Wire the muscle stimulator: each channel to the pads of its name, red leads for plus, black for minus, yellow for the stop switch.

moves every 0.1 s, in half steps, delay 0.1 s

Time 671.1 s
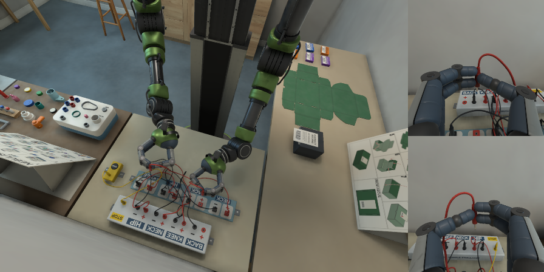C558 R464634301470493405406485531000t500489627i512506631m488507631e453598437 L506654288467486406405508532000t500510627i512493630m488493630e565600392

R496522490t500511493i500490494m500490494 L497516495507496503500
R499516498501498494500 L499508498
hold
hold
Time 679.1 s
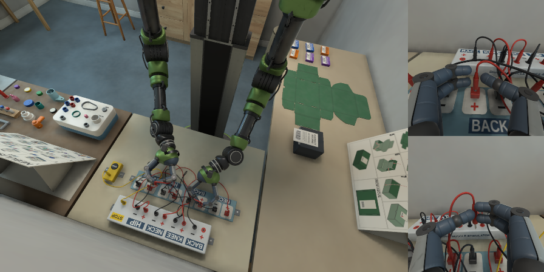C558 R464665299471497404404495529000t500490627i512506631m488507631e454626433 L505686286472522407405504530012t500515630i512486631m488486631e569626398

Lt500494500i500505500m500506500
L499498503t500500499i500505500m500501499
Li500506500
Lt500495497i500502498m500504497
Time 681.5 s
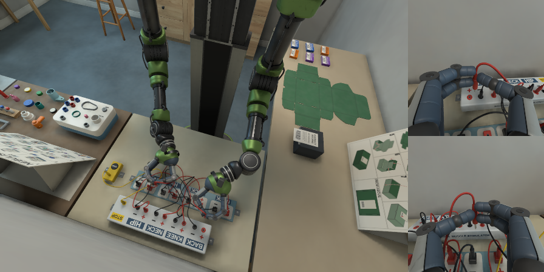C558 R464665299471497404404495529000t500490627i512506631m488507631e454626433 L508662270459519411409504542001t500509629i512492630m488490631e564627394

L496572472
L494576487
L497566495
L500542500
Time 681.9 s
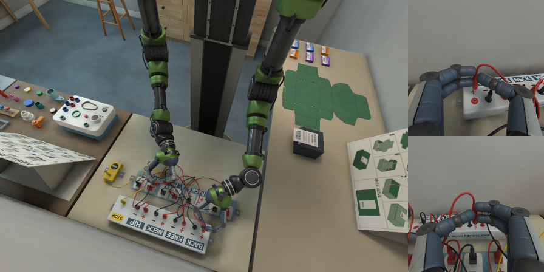C558 R464665299471497404404495529000t500490627i512506631m488507631e454626433 L508673264456518412411504545001t500509629i512492630m488490631e562628383

L501520502
hold
hold
hold
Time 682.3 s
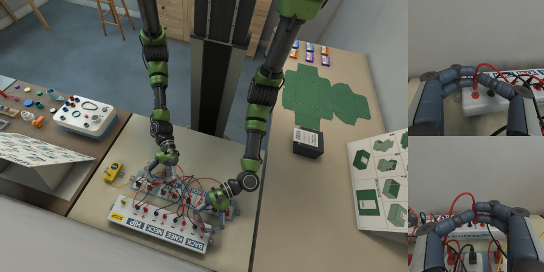C558 R464665299471497404404495529000t500490627i512506631m488507631e454626433 L508678263456518412411504545001t500509629i512492630m488490631e561627380

L500502507502500499500
L501504509502500496500
L500506507
L499508503
L497510499
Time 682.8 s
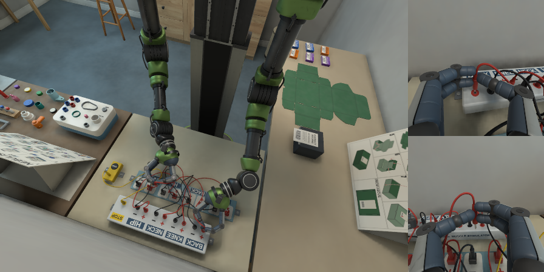C558 R464665299471497404404495529000t500490627i512506631m488507631e454626433 L508679264456520412411505545001t500509629i512492630m488490631e562628381

L498510497
L499508498
L500506500
L501506502
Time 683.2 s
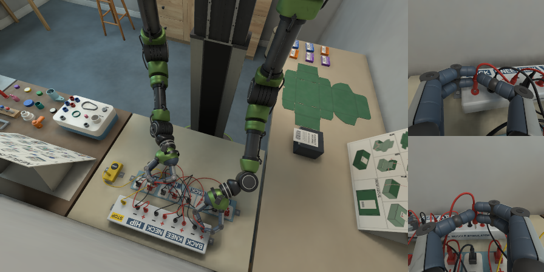C558 R464665299471497404404495529000t500490627i512506631m488507631e454626433 L507681264457520412411505545001t500509629i512492630m488490631e561627379

L500508504
L500508504
Lt500489493i500507495m500510494
hold
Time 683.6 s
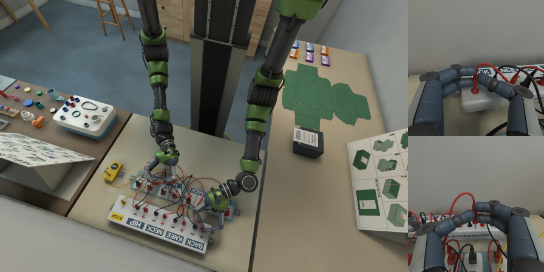C558 R464665299471497404404495529000t500490627i512506631m488507631e454626433 L507682264456520412411505545002t500509629i512492630m488490631e561627379

Li500507496
L501504502
Lt500487491i500509495m500512493
L501508502t500481485i500514491m500517489
L501512502t500480483i500516490m500519488
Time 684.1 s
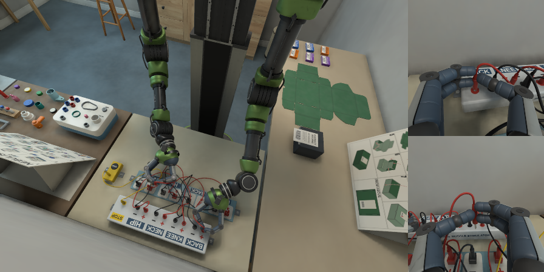C558 R464665299471497404404495529000t500490627i512506631m488507631e454626433 L507682264456520412411505545001t500509629i512492630m488490631e561627379

L501512502
L502512503
L503514505t500481486
L503516505
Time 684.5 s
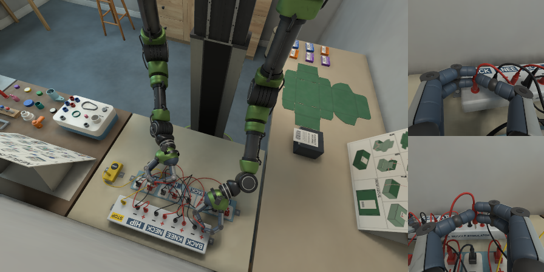C558 R464665299471497404404495529000t500490627i512506631m488507631e454626433 L507683264456520412411505545000t500507627i512492629m488490631e561627378

hold
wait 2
L501518506
L501520506
L501522506503500501500
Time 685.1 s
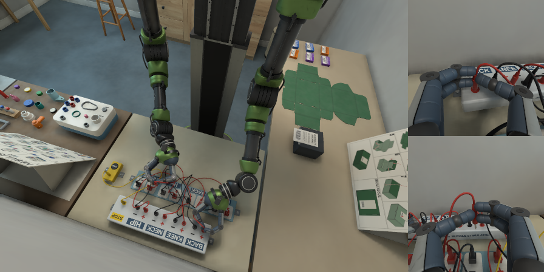C558 R464665299471497404404495529000t500490627i512506631m488507631e454626433 L507683264456520412411505545000t500507627i512492629m488490631e561627378

L501526506
L501528506
L504532507
hold
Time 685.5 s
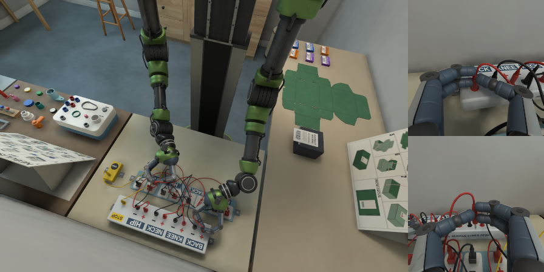C558 R464665300471497404404495529000t500490627i512506631m488507631e454626433 L507684264456520412411505545000t500507627i512492629m488489631e561627377

hold
hold
hold
L503516505
L502508503t500482486i500515490
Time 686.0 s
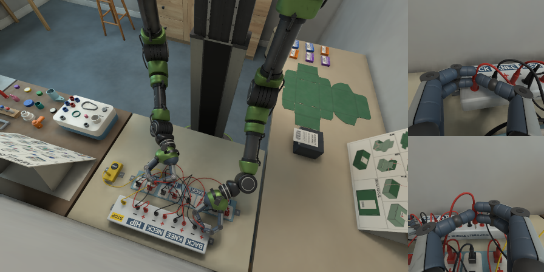C558 R464665300471497404404495529000t500490627i512506631m488507631e454626433 L507684264456520412411505546000t500507627i512492630m488489631e561627376

L501504502t500487490i500510493m500514491
L501502502t500499498i500500498m500504496
L502502503t500508502i500493501m500496499
L502500503t500509502i500492501m500495499
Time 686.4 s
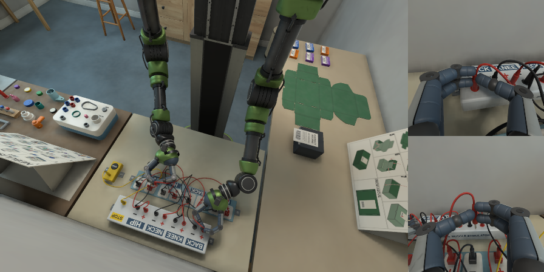C558 R464665299471497404404495529000t500490627i512506631m488507631e454626433 L507684264456521412411505545001t500508627i512492629m488489631e561627377

Lt500509503i500492502m500495500
Lt500507502i500496501
Li500499500m500499500
Lt500503501i500501500
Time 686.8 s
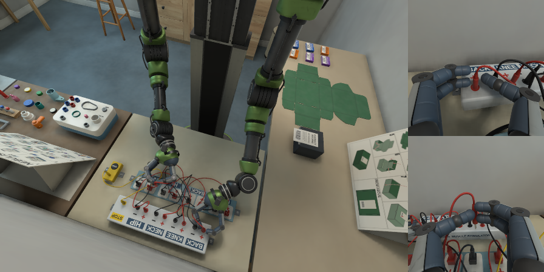C558 R464665299471497404404495529000t500490627i512506631m488507631e454626433 L507684264456521412411504545015t500517629i512484631m488485630e561627377

hold
R502500503 L501498502i500499500
R511498507 L503490508i500499500
R526496512 L507476515
R549490521499500498500 L517456527t500499500
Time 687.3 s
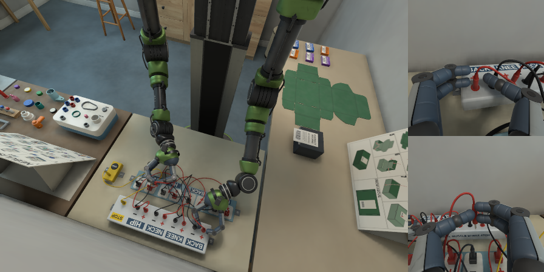C558 R464665299471497404404495529000t500490627i512506631m488507631e454626433 L508684264456521412411504545019t500520630i512484631m488484630e561627378

R567486529 L528438534
R585486530499500498500 L549436533t500498499
R592490523 L569444523t500498499
R597498508 L590464508
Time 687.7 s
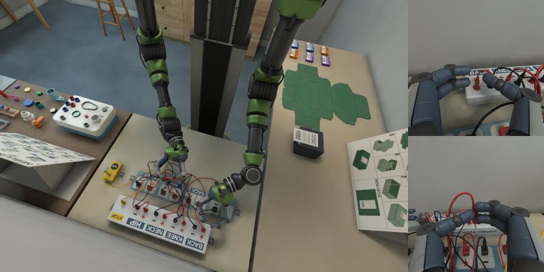C558 R474663303471496404404496529000t500490627i512506631m488507631e450625434 L512675269456521413411504546019t500519630i512483631m488484630e563628388

R598504495 L606478495
R595508483 L610488488
R591512472 L607490487
R578518458 L586492491
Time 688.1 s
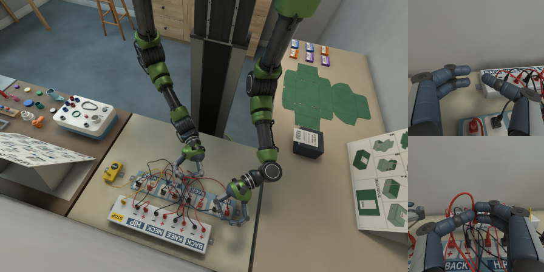C558 R491663303471496404404496529000t500490627i512506631m488507631e449627426 L529670269456521413411504546017t500518629i512483631m488484630e562627390

R565526445 L561494495
R548540441 L532496499
R533554444
R516568457 L503498501
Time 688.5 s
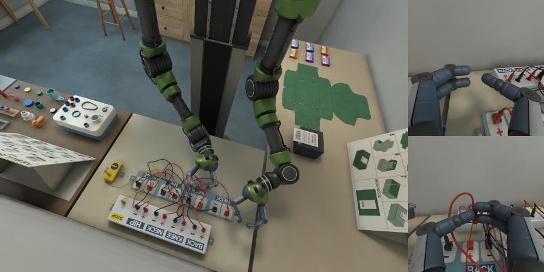C558 R502667295471496405405496530000t500490627i512506631m488507631e457628413 L540669267456521413411504546017t500518629i512483631m488484630e561628387

R504574472
R499566487
R497548495
R498526501
